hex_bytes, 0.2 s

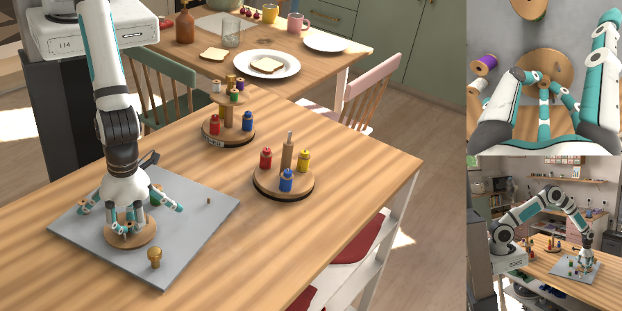R -192 719 720, 0 100 0, 9 0 -100, 19, tips 0 -18 146, 107 -35 134, 10 13 146, -10 13 146, -106 -35 135. Base. Camera 754, 3 59 81, 100 -5 0

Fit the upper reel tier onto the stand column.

8057FD78C800800800FA38008008007D080C82980080080080080080082F81282D800800800
